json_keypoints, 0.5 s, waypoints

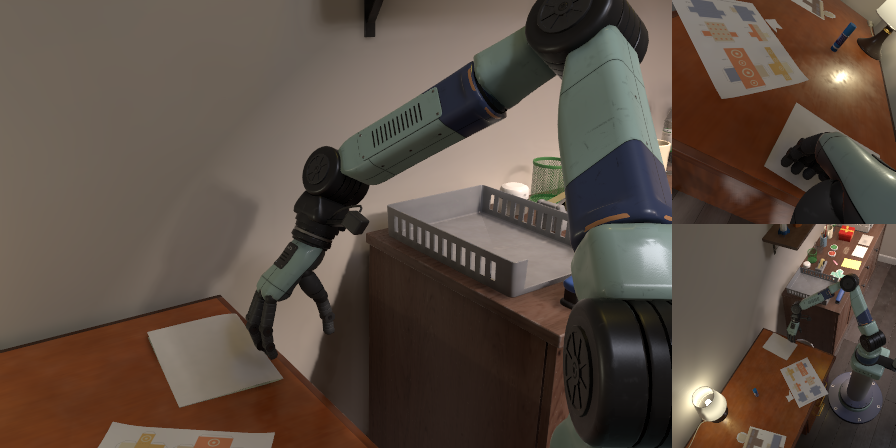R 513 62 797, -12 -15 -98, 9 98 -16, 76, tips 15 2 125, 21 92 125, 4 92 126, -13 93 121, -28 94 107. Camera -248 457 1278, 81 -49 -34, -52 -85 -1
{"arm": {"points": [527.0, 79.6, 914.6, 508.6, 15.1, 804.2, 517.5, 109.2, 789.2], "thumb": [15.0, 1.6, 124.7], "index": [20.8, 92.3, 125.4], "middle": [3.6, 92.3, 125.5], "ring": [-13.0, 93.2, 121.4], "little": [-27.6, 94.5, 107.3]}}

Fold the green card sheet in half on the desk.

{"arm": {"points": [626.2, 73.6, 913.0, 607.8, 8.8, 802.6, 616.8, 103.4, 787.5], "thumb": [14.9, 2.2, 124.6], "index": [20.8, 92.1, 125.5], "middle": [3.8, 93.3, 125.5], "ring": [-12.5, 93.5, 121.2], "little": [-28.1, 95.1, 107.0]}}
